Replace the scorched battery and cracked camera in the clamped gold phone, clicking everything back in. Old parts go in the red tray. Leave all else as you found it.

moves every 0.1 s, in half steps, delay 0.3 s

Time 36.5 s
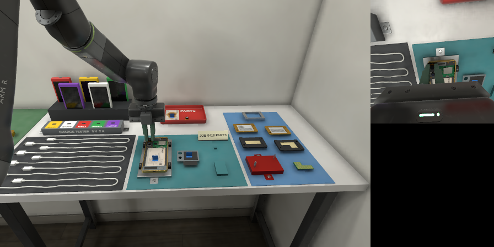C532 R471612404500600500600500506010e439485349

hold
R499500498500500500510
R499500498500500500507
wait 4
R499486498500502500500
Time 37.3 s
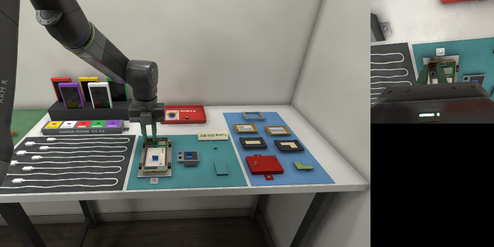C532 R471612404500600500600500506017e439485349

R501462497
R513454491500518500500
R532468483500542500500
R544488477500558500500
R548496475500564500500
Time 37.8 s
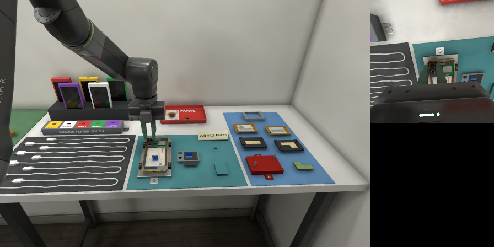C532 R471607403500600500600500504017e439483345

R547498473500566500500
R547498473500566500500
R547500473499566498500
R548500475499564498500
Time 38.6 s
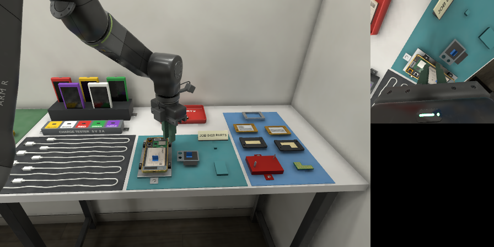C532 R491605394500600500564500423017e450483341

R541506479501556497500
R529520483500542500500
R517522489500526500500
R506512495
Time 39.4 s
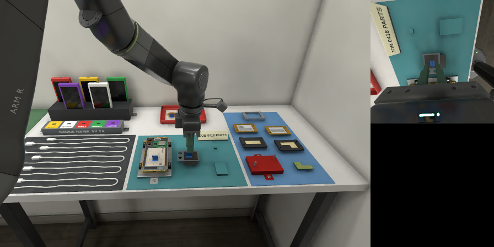C532 R505609387500600500505500400017e457485341

R497512499
R497526499500502500500
R497530499
R499524498
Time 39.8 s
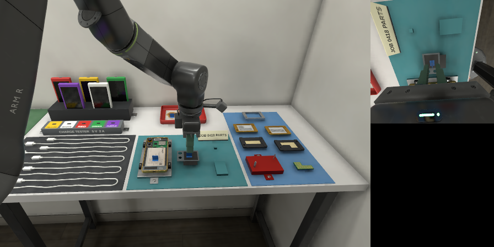C532 R505609387500600500506500400017e458486341

R498514496
hold
R497498499
hold
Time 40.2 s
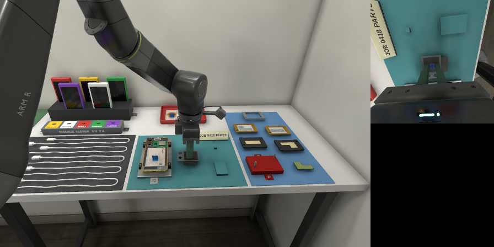C532 R505615387500600500505500400017e459488344

hold
hold
R499498498500500500483
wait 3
R497486499
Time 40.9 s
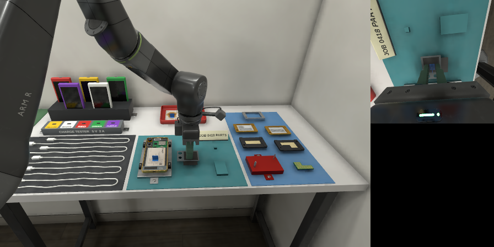C532 R505615387500600500505500400016e459488344

R497466499
R485448506
R460442518
R434454530
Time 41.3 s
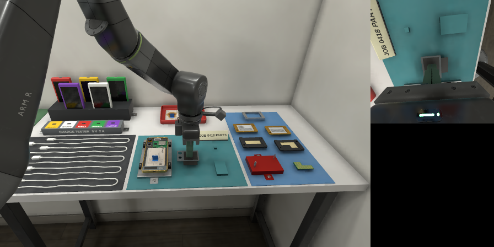C532 R505613387500600500505500400000e458487342

R416478539
R411498542
R411510542500498500500
R431520531
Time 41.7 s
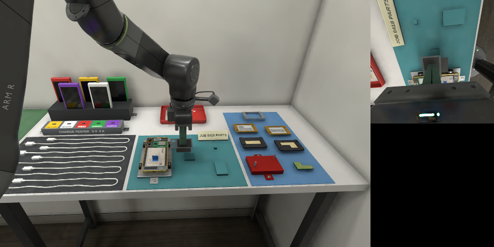C532 R495603392500600500505500400000e449482341

R462534518
R487530505
R497516499
hold
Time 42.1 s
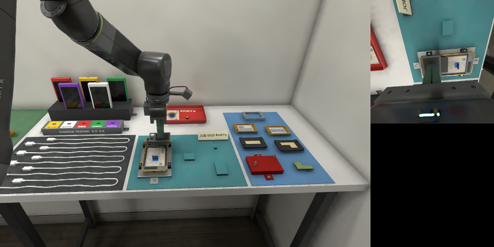C532 R479607400501600499506499400000e443484345

hold
R500500500
R502502499
R501502497
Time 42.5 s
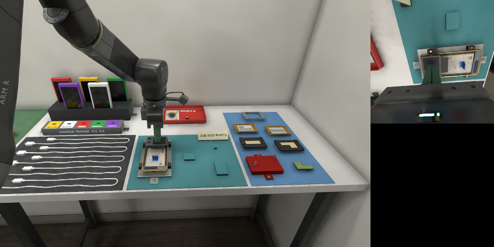C532 R479610400500600500505500400000e443484347

R498500496
R496500497
R495500498
R498500501
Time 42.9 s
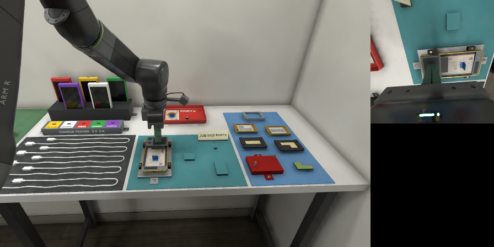C532 R479610400500600500505500400000e443485347

hold
R500500500
R501500497
hold
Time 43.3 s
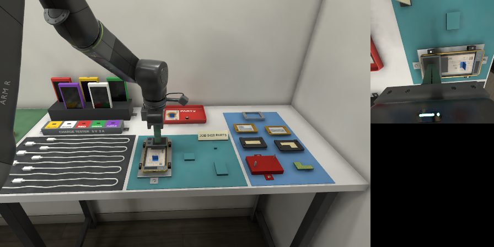C532 R479611400500600500505500400000e443485347

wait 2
R499504498
R499508498
R497512499
R497516499
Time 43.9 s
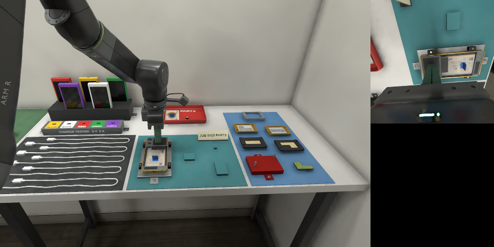C532 R479611400500600500505500400000e443485347

R497522499
R499528498
R499528498
R499526498
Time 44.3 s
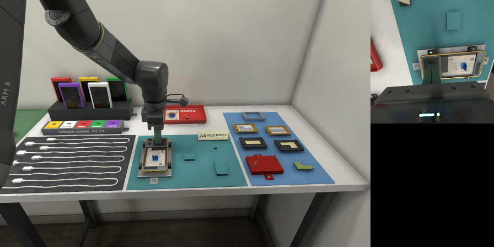C532 R479612400500600500505500400000e444486348

R499512498
R499500498
R499496498
hold
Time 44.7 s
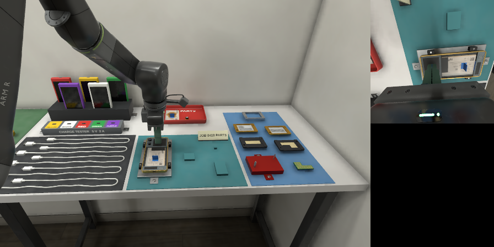C532 R479612400500600500505500400000e444486348

R499498498
R499500498
hold
hold
R499500498500500500534
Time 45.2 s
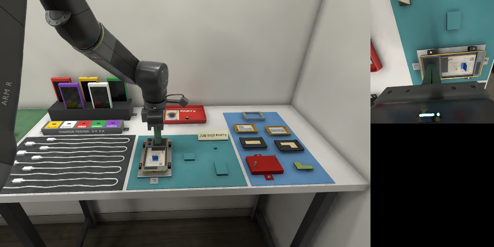C532 R479612400500600500505500400000e444485348

hold
hold
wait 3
R499486498
R499464498
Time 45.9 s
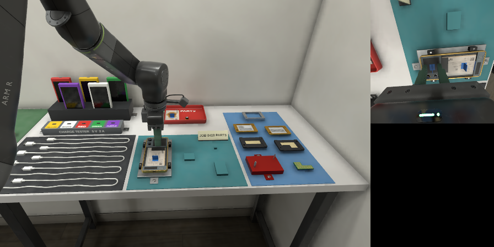C532 R479612400500600500505500400034e444486348

R498440496
R497420495
R497410486
R496408471
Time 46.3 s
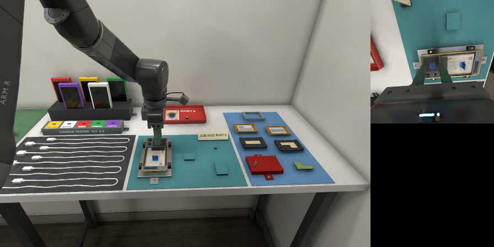C532 R479607400500600500505500400034e442482344

R496422462
R497442463
R497466477
R499486489
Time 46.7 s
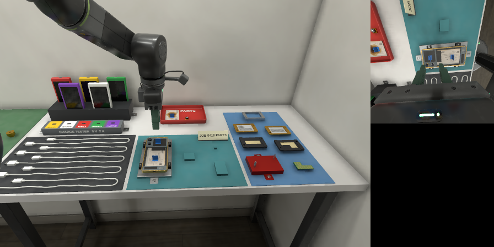C532 R478589396500600500506500400034e438474331

R498498496
hold
hold
hold
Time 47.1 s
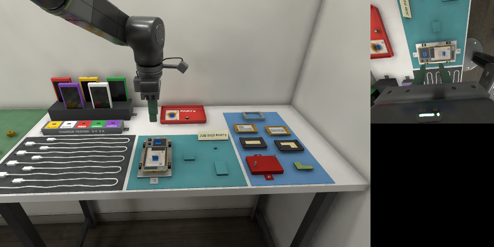C532 R478583392500600500505500400034e437472327

hold
hold
hold
hold
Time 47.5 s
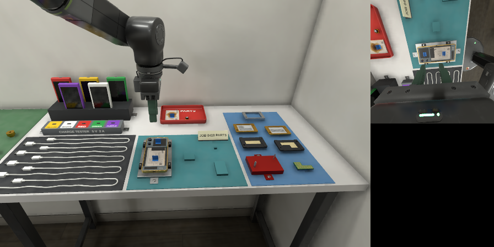C532 R478583392500600500505500400034e437472327

hold
hold
hold
hold
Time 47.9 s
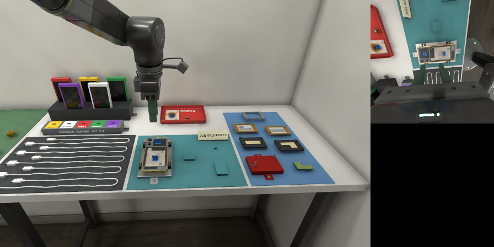C532 R478583392500600500505500400034e437472327

done
